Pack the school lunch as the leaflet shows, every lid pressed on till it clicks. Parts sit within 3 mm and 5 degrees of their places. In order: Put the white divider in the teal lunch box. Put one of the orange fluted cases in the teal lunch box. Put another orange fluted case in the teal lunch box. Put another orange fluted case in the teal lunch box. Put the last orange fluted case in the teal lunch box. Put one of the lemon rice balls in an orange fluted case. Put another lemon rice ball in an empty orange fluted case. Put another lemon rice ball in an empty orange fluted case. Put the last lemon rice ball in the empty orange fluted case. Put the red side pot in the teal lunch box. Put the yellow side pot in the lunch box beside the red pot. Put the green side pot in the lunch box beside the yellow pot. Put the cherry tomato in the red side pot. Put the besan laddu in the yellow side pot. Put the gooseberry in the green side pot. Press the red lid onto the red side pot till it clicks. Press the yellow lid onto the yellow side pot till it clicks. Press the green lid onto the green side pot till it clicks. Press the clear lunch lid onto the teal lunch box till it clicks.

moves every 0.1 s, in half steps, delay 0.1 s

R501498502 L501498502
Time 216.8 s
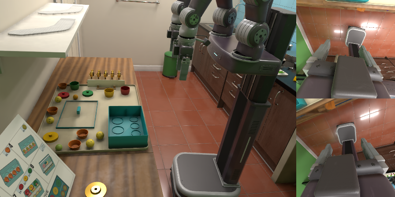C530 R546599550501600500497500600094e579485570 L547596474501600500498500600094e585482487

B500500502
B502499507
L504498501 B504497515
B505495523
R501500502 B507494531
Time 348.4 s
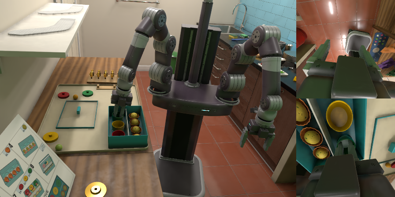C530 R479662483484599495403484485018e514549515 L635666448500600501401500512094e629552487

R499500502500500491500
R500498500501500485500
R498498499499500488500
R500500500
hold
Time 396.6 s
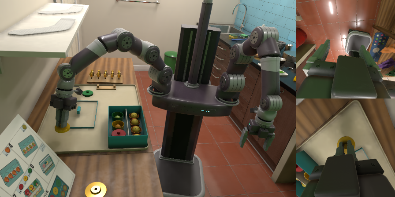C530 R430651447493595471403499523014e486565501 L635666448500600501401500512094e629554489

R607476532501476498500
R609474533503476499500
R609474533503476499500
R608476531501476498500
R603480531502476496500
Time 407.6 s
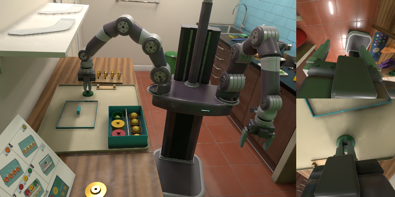C530 R428665544500600500401500484014e480563539 L635666448500600501401500512094e629554488

R509444491500500500494
R531444462
R555456432
R571468415
R575474410
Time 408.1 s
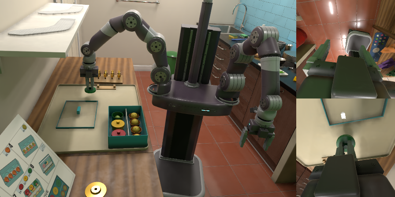C530 R436654535500600500401500484014e489556535 L635666448500600501401500512094e629553488

R575476410
R575478410
R575478410
R576478409
R576476409
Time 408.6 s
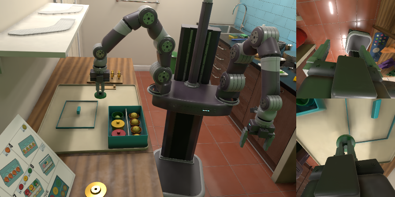C530 R457648509499600501401499484014e508548526 L635666448500600501401500512094e629553488

R575478410
R572484411
R567490417
R559500429
R549506444
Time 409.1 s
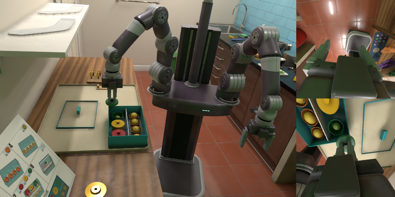C530 R473645490499600501401499484014e516546523 L635666448500600501401500512094e629553488

R536508460
R522508475
R511504488
hold
hold
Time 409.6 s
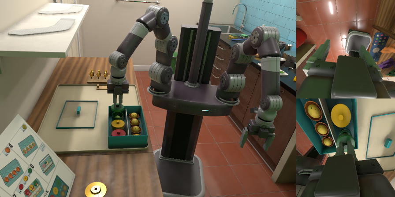C530 R479646482500600500401500484014e517547521 L635666448500600501401500512094e629554488

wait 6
R499500502
hold
Re497488496
R501498503
hold
R501502503
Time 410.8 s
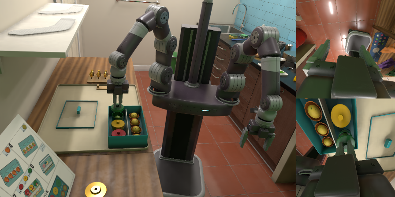C530 R479646482500600500401500484014e517546520 L635666448500600501401500512094e629554488

R502518501
R503536499
R503538499
R502532501
R501524503
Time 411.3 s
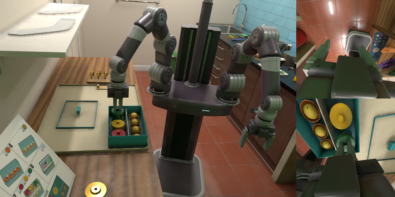C530 R479653482500600501401500484014e514548517 L635666448500600501401500512094e629554488

R501522503e487502486 Le499500502
R499520502
R504526502
R504532500
R504536500
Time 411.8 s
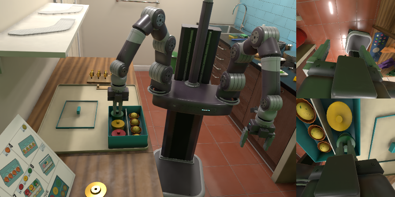C530 R479656482498600501401498484014e512548515 L636666448500600501401499512094e629554488

R504538502
R495502497501500498500
R495504497501500498500
hold
R497500501
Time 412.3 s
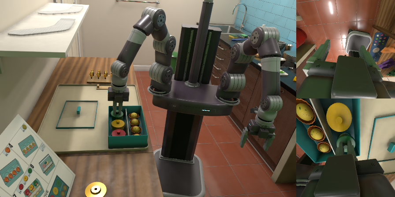C530 R479657482497600502401498484014e512549515 L635666448500600501401500512094e629554488

R497498501498500504500
hold
R498490499497500501500
R498482499496500498500
R500480500497500496500
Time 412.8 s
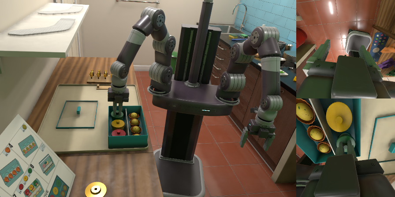C530 R479656482497600500401497485014e513548516 L635666448500600501401500512094e629554488

R502484501
R502490501498500499500
hold
R499498502
hold
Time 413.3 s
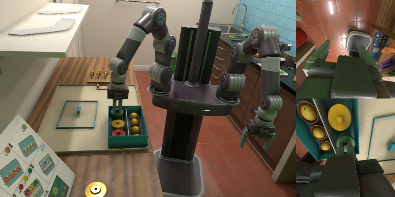C530 R479653482498600499401498485014e514547517 L635666448500600501401500512094e629554488

hold
hold
R502480501
R501462503
R503460504
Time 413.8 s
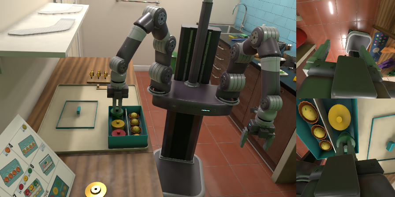C530 R479651482498600499401498485014e514547518 L635666448500600501401500512094e629554488

R501472503
R502486501
hold
hold
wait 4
R499520502
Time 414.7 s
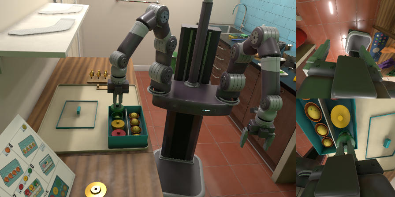C530 R479646482499600499401498485014e517545520 L635666448500600501401500512094e629554488

R499540502
R500544500
R500532500
R502524501
R501522503
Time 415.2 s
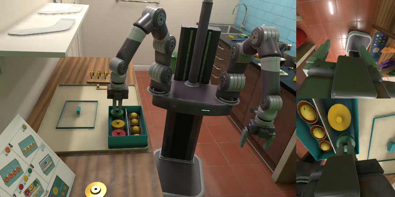C530 R479654482499600499401499485014e513547517 L635666448500600501401500512094e629554488

R501522503
R501530503
R502538501
R502544501
R496502498
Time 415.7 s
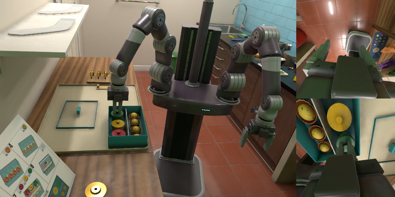C530 R479656482498600499401498485014e512548515 L636666448499600501401499512094e629554488

hold
hold
R493500496
hold
R495500497
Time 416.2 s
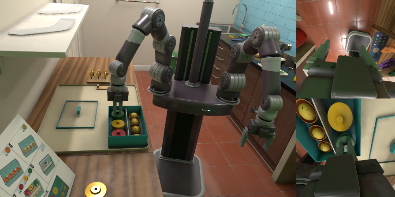C530 R479656482500600500401500485014e512548515 L636667448500600501401499512094e629554488

R498496499
R498490499
R500486500
R499490502
hold
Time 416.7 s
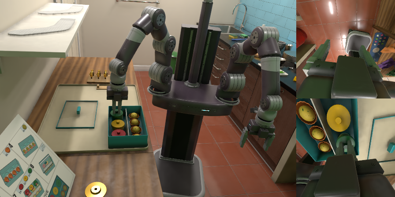C530 R478654481498600499401498485014e513548516 L635666448500600501401500512094e629554488

hold
R502498501
hold
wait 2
R501480503
R501462503
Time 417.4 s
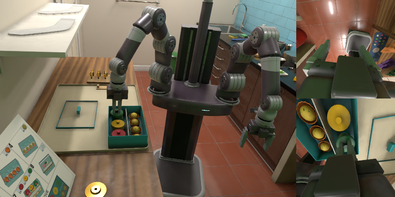C530 R478653481498600499401498485014e513547517 L635666448500600501401500512094e629554488

R503460504
R503472504
R501486503
hold
R500500500
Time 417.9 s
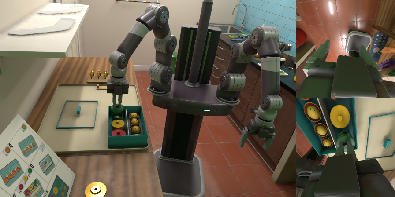C530 R478646482498600499401498485014e517545520 L635666448500600501401500512094e629554488

hold
hold
hold
hold
R500520500
R500538500
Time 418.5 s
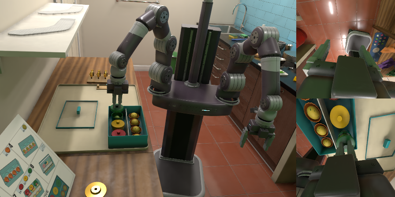C530 R478648481499600499401498485014e516546519 L635666448500600501401500512094e629554488

R500542500
R500532500
R502526501
R501522503
R501522503
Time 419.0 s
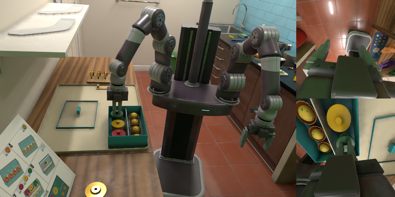C530 R478655481498600499401498485014e512548516 L635666448500600501401500512094e629554488

R501530503
R501538503
R501544503
R496502498500500500500
hold
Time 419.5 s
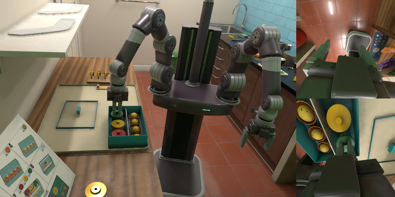C530 R479655481498600500401498485014e512548515 L636667448499600501401499512094e629554488

hold
R499504502
hold
R499502502
hold
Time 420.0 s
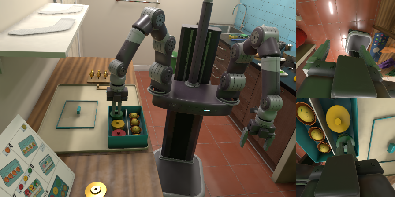C530 R478655481498600500401498485014e512548515 L636666448500600501401500512094e629554488

R499498502
hold
R501496503
R504492502
R504490502
R501494503499500497500
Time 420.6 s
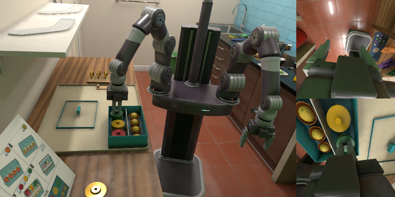C530 R478654481498600500401498485014e513548516 L635666448500600501401500512094e629554488

hold
hold
R502498501
hold
hold
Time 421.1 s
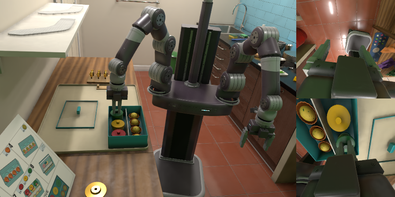C530 R478654481499600499401499485014e513548516 L635666448500600501401500512094e629554488

hold
R503478504
R504458505
R504456505
R504470505
R503486504
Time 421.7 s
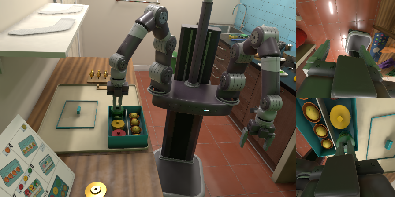C530 R479648482499600499401499485014e516546519 L635666448500600501401500512094e629554488

hold
R500498500
hold
hold
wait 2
R499520502499500502500
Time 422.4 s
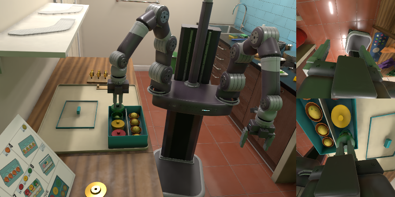C530 R479646482499600499401499485014e517545520 L635666448500600501401500512094e629554488

R497540501498500504500
R497542501
R500528500
R502514501
R502504501
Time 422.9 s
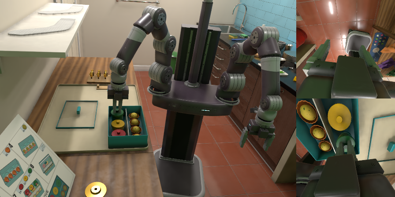C530 R479654482498600499401498485014e514547517 L635666448500600501401500512094e629554488

hold
hold
R499498502
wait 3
R501500503
R501504503
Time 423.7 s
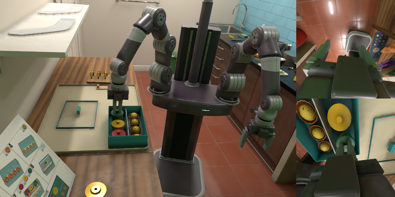C530 R479654482498600499401498485014e514547517 L635666448500600501401500512094e629554488

R501506503
R501506503
R500506500
R500506500
hold
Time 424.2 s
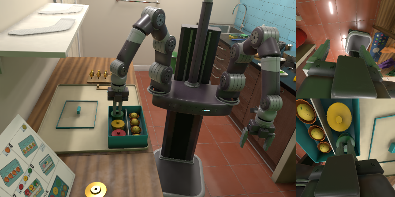C530 R479656482498600499401498485014e513548516 L635666448500600501401500512094e629554488

R501500503
hold
hold
R502506501
R504512502
R503514504
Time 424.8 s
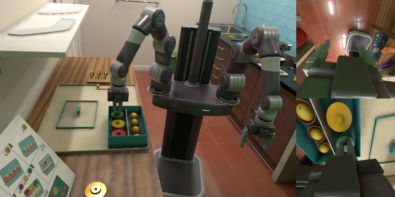C530 R479657482498600499401497485014e512548516 L635666448500600501401500512094e629554488

R501518503
R501522503
R501524503
R501526503
hold
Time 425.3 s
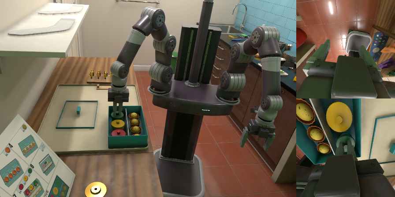C530 R479657482497600498401497485014e512549515 L636666448499600501401499512094e629554488

hold
R501512503
R501500503
R501486503
R501476503
R502472501
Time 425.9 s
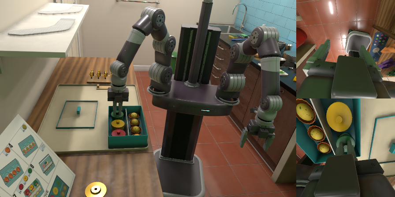C530 R479655482498600499401498485014e513548517 L635666447500600501401500512094e629554488

R502480501
R500488500
hold
hold
hold
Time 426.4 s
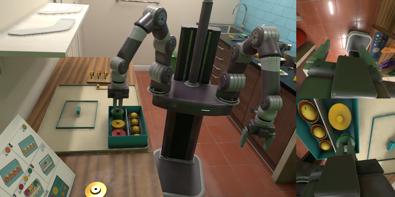C530 R479653482498600499401498485014e515547518 L635666448500600501401500512094e629554488

hold
R501510503
R501520503
R501520503
R502512501
R502508501
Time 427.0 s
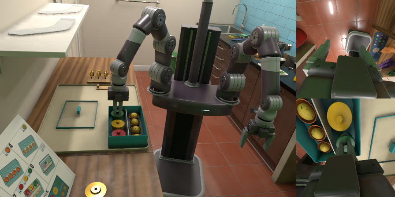C530 R479656482498600499401498485014e513548516 L635666448500600501401500512094e629554488

R502506501
hold
hold
hold
R499500502499500502510
hold
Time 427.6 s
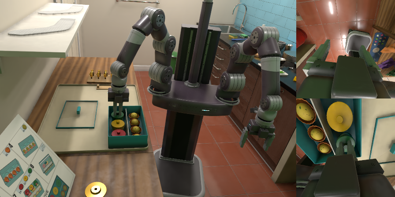C530 R479657482498600499401498485014e512548516 L635666448500600501401500512094e629554488

hold
R502500501
R502484501
R501456503
R484438505
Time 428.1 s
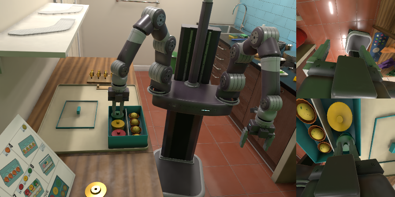C530 R479654482497600498401497485024e515547518 L635666447500600501401500512094e629554488

R459438510501500498500
R428458517
R403482522
R389502524503502499500
R386518525
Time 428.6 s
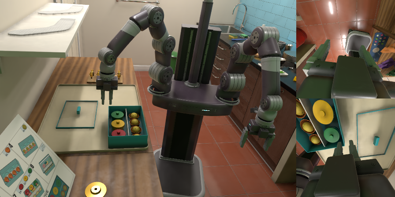C530 R463645485499600498401498485024e511546519 L635666448500600501401500512094e629554488

R391524525502502501500
R395528525
R408526522502502501500
R423522519
R444516514
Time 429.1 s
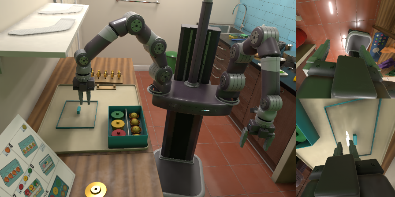C530 R437651491500600500401500486024e491555515 L635666448500600501401500512094e629554488

R461510509499502502500
R478504507
R491500504
hold
hold
